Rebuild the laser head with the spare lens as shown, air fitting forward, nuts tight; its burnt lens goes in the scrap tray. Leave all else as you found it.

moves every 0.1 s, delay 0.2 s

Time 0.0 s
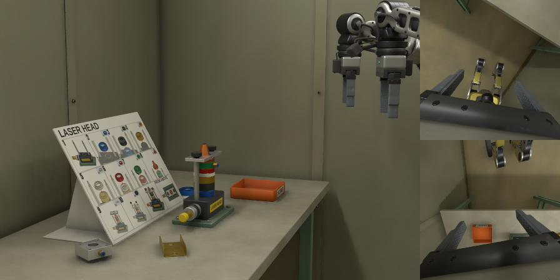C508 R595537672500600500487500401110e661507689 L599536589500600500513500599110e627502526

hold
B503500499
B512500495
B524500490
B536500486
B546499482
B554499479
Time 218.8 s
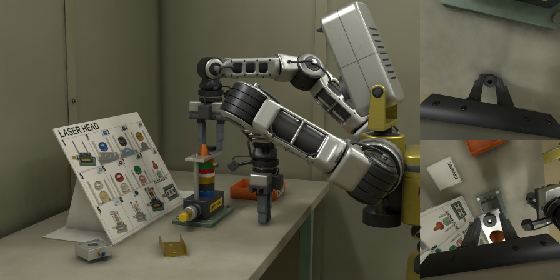C508 R500567658500600500589500454041e567515683 L534609632500600499539501592026e518528567

L500486500
L500491500
hold
hold
R500496500 L496496497500495500500
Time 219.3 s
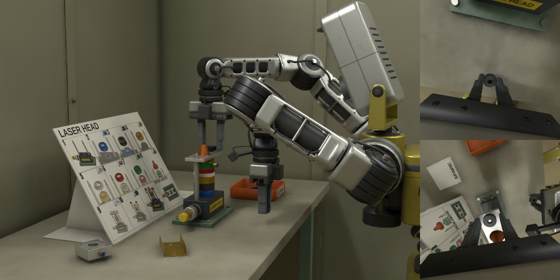C508 R500567658500600500589500454041e567515683 L534603632500600499539501592026e519525565

R500491500500500500503 L490490493500488500500
R501486500 L482483486500479500500
R501483500500499500516 L475479481500472500500
R503484503500498500500 L471476478500468500500e509489471
R507488507500496500510 L470474477500466500500e511489473
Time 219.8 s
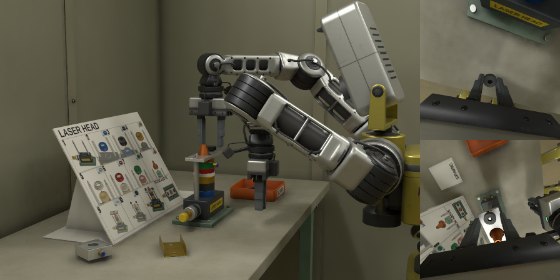C508 R500563658500600500589500454044e568514683 L530599629500600499523501597026e520524561

R515493515500491500500 L469472479500466500500e511490476
R523496521500485500500 L469470480500467500500
R530497528500481500500 L470467485499467500500
R534497531500479500500 L471465490499468500500
R535497533500479500500 L471464497499469501500
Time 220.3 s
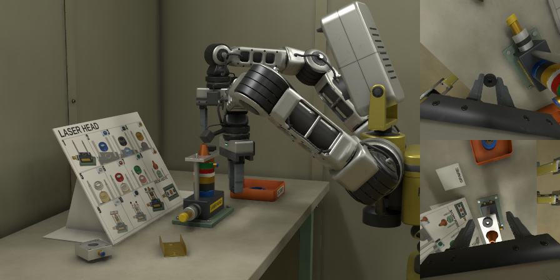C508 R506558664500600500594500466069e574511689 L514584617501600500461500592026e525519547

R534497533500479500500e533500532 L471464503500469501500e508487515
R533497532500479499500 L474467514500469500500
R531498529500480499500 L476472523500470500500
R523499522500485500500 L480481531499473501500e495504541
R515499514500491500500 L484489535500476501500
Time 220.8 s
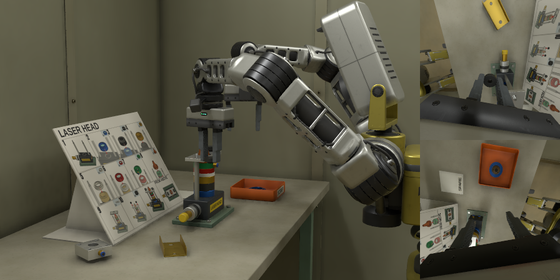C508 R525556681500600500600500506069e592511707 L498565617501600500416500554026e528513552

R507499506500496499500 L489496529500483500500
L494499519500490500500
L497500509501495501500
R500500499501500500500 L499500503
hold
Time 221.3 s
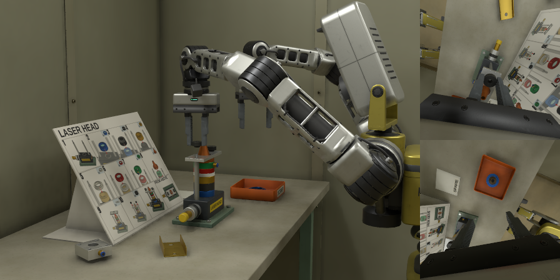C508 R532556688500600500598500522069e599513713 L491559632501600499402501519026e527516571

hold
L500503500
L500506500
L500509500499500499500
L500511500
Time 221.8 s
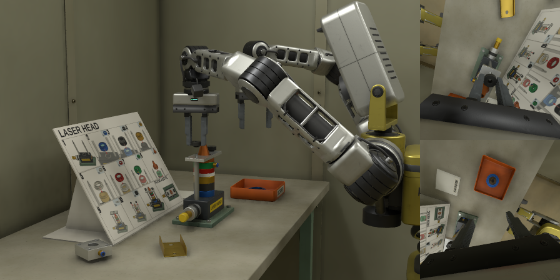C508 R532555688500600500598500522069e599513713 L491560633500600500402500518026e527516571

L500511500
L499508499
L500505500
L500503499
R500500500 L499502499
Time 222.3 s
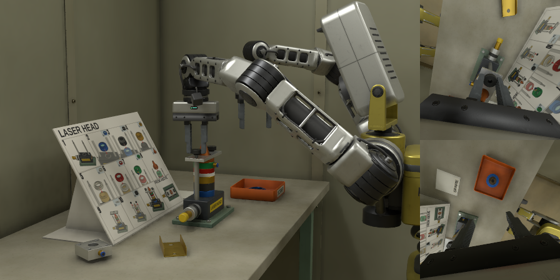C508 R532555688500600500598500522069e599513713 L491565633501600500402501518026e526518571

hold
hold
L499502499500523500500e498501498
L499502499500546500500
L499502499500555500500
L499502499500555500500e494508497
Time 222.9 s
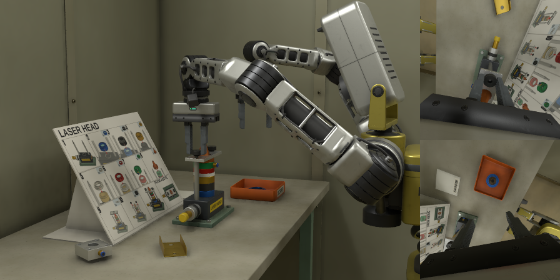C508 R532555688500600500598500522069e599513713 L491565633501600500413501548026e524519570

L499502499500555500500
L499502499500555500500
L499502499500556500500e494508497
L499502499500556500500
L499502499500555500500
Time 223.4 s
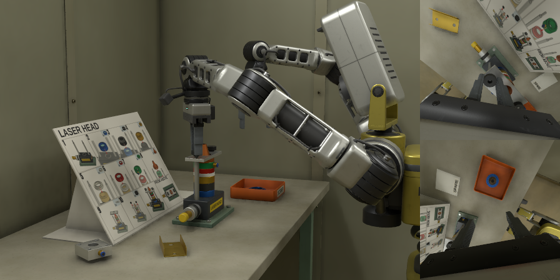C508 R532555688500600500598500522069e599513713 L491565633500600500496500600026e521523569

L499502499500555500500e495507498
L499502500500556500500
L499502500500556500500
L499502500500555500500e496507498
L499502500500555500500
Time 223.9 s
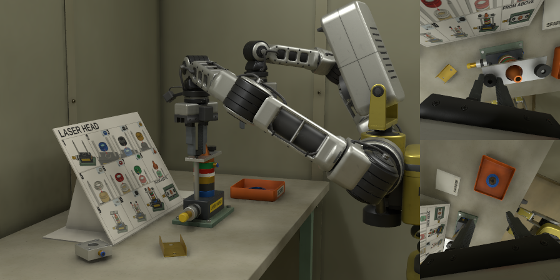C508 R532555688500600500598500522069e599513713 L491565633500600500583500556026e518527569

L499502500500556500500
L499502500500556500500e497507499
L499502500500555500500
L499502500500555500500
L499502500500555500500e497506499
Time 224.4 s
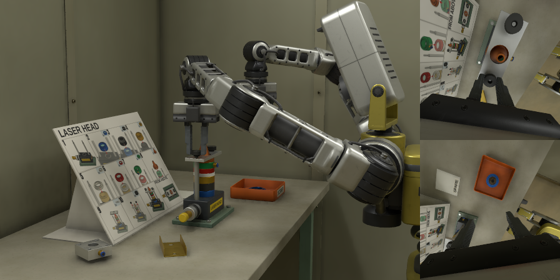C508 R532556688500600500598500521069e599513713 L491566633499600500595501468026e517530568

L500502500500556500500
L500502500500556500500
L500502500500556500500e497506500
L500502500500555500500e500499500
L500502500500555500500e501497499
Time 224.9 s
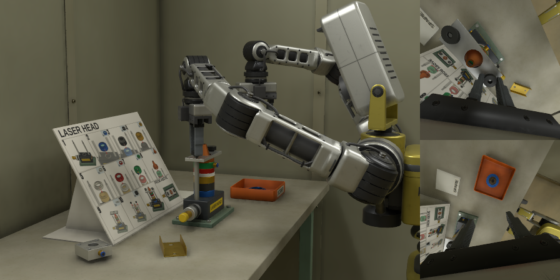C508 R532555688500600500598500522069e599513713 L491566633500600501511501401026e515534569

L500502500500556500500
L500502499500552500500e498504501
L500502499500533500500
hold
hold
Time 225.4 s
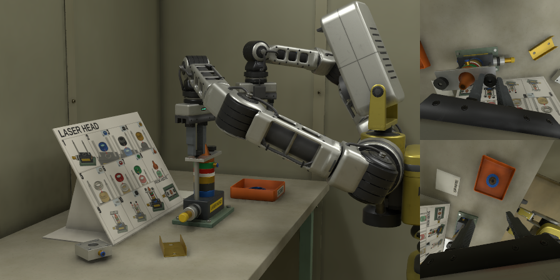C508 R532556688500600500598500521069e599513713 L491566633500600501432500426026e515534569

hold
L500503499499501500511
hold
hold
hold
L500499500500487500500
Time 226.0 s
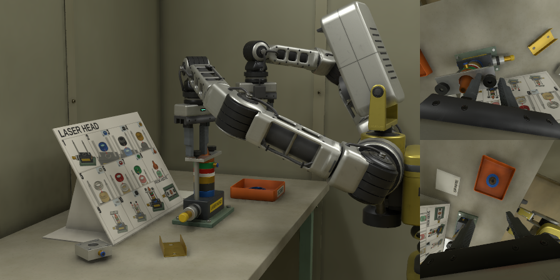C508 R532556688500600500598500522069e599513713 L491566633500600500429500430037e515534569

L500499500500466500500
L500499500500451500500e502494499
L500500501501446500500
L500500500501445500500e503493498
L500501500500445500500
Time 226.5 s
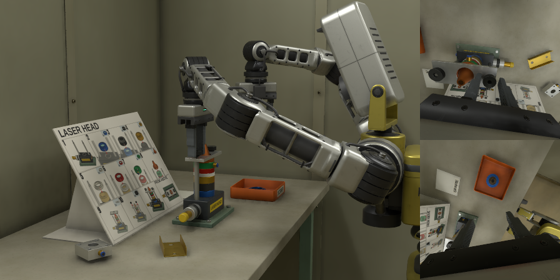C508 R532555688500600500598500522069e599513713 L490566633500600500465500406037e515533569

L500499500500445500500
L500500501500445500500e504492500
L500500500500445500500
L500499500500446500500
L500500500500446500500e504493500
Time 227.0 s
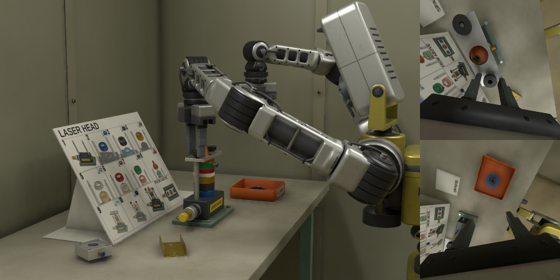C508 R532555688500600500598500522069e599513713 L490566633500600500562501421037e517530568

L500500500500445500500
L500500500500445500500e505493500
L500500500500445500500
L500499500500445500500e506491501
L500500500501446500500
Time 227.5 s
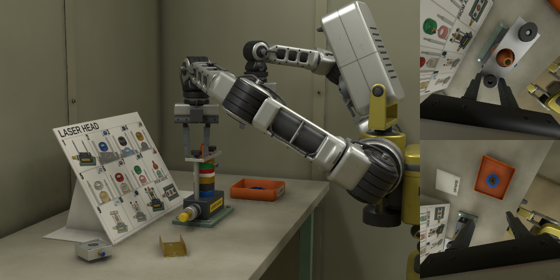C508 R532556688500600500598500521069e599513713 L490566633499600500598501522037e519526569

L500500500501446500500e506492501
L500500499500445500500
L500499500500445500500e507491503
L500500500500445500500
L500500500500445500500
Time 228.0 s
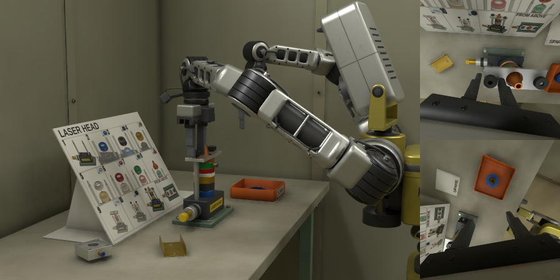C508 R532556688500600500598500522069e599513713 L491566633499600499532501595037e523521569

L500500500500446500500e507492503
L500500500500446500500
L500500500500445500500
L500500500500445500500e500500499
L500500500500445500500
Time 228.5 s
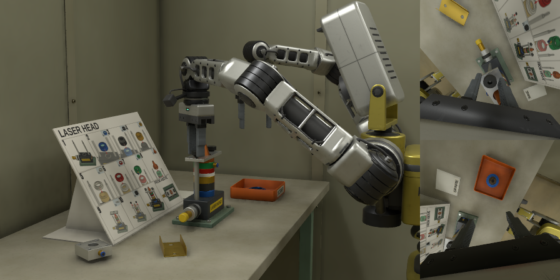C508 R532555688500600500598500522069e599513713 L490566633500600499436501577037e526517571

L500500500500458500500
L500499500500479500500
L500500500
hold
hold
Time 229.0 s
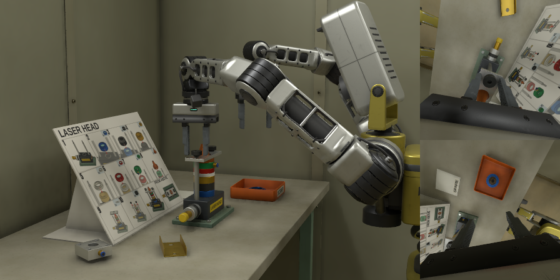C508 R532555688500600500598500522069e599513713 L490566633501600500402501517037e526517571

L500500500501501501463
L500500500501504501500
L499500500500523501500
L499500500500543500500
L499500500500553500500
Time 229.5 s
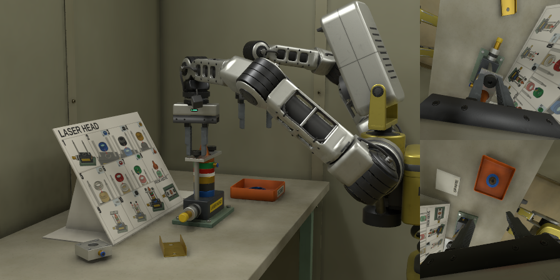C508 R532555688500600500598500522069e599513713 L491566633500600500403500524026e525518570

L500500500501554500500e493508497
L500500500501554500500
L500500500500555500500
L500500500500555500500e495507499
L500500500500555500500
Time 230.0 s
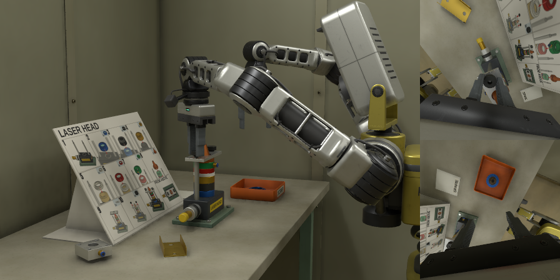C508 R532556688500600500598500522069e599513713 L490566633500600500456500590026e522522569

L500500500500555500500
L500500499500555500500e496507499
L500500499500555500500
L500500499500555500500
L500500499500555500500e496506500
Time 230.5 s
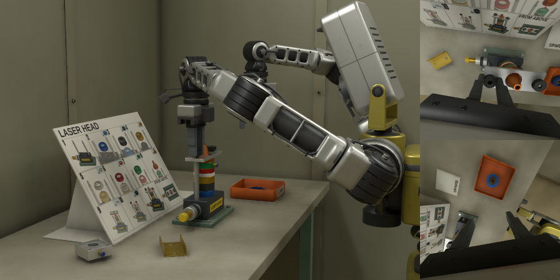C508 R532556688500600500598500521069e599513713 L491566633500600500563500578026e518527569

L500500499500555500500
L500500499500554500500
R500500500 L500500499500554500500e497505501
L499500499500555500500
L499500499500555500500
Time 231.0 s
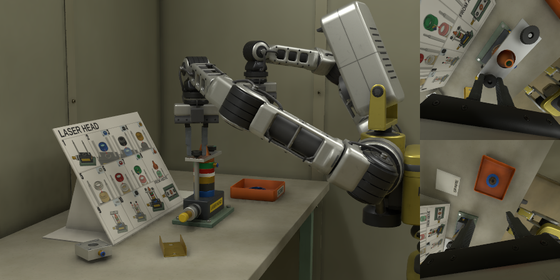C508 R532556688500600500598500522069e599513713 L491566633500600500599500487026e516531569

L499500499500555500500e497504502
L499500499500555500500
L499500499500555500500
L499500499499554500500e500501501
L499500499500554500500e502495499
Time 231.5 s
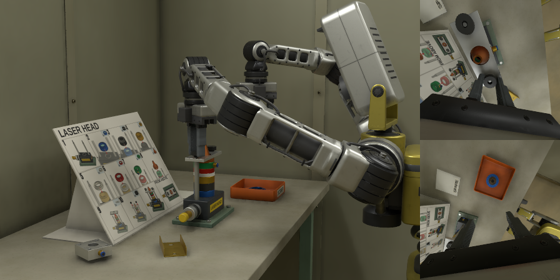C508 R532555688500600500598500522069e599513713 L491566633500600500540500408026e515534569

L499500499500555500500
L499500499500555501500e498502501
L499500500500551501500
L499500500500532500500
L499500500500512500500
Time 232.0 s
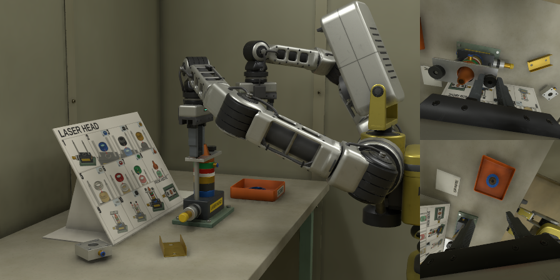C508 R532555688500600500598500522069e599513713 L491566633500600500443500418026e514535569

hold
hold
L499500500500499501510
hold
hold
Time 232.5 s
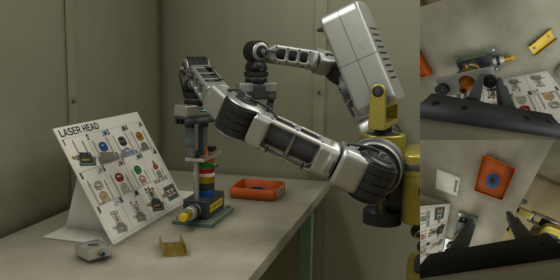C508 R532555688500600500598500522069e599513713 L491566633500600500428500430026e514535569

hold
L500500500500496500500
L500500500500477500500e502495500
L500500500500457500500
L501499500500448500500
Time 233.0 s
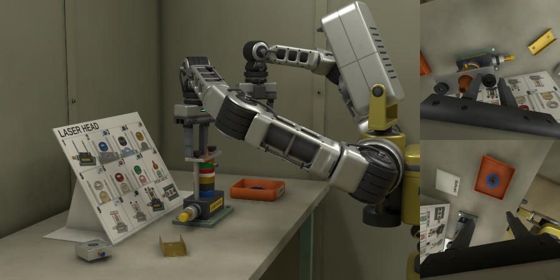C508 R532555688500600500598500522069e599513713 L490566633499600500433499426036e514534569

L500500500500446500500e503494500
L500500500500445500500
L500500500500445500500e504493500
L500500500500445500500
L500500500500445500500
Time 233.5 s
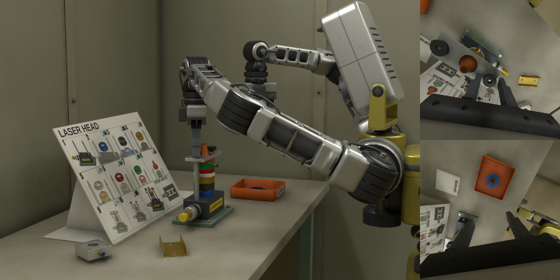C508 R532555688500600500598500522069e599513713 L490566633499600499514499401036e516532569

L500500500501445500500e503493499
L500500500500445500500
L500499500500445500500
L500500501500446500500e505492500
L500500500500446500500
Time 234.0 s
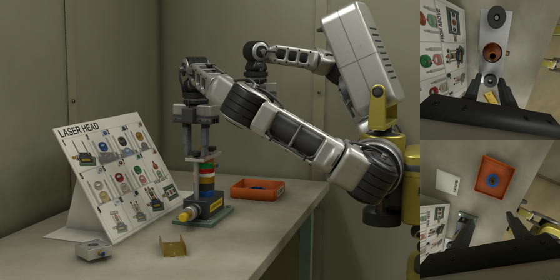C508 R532555688500600500598500522069e599513713 L490566633500600499592500461036e517529569

L501500500500445500500
L501500500500445500500e505492500
L500500500500445500500
L500500500501445500500e506491500
L500500500501446500500
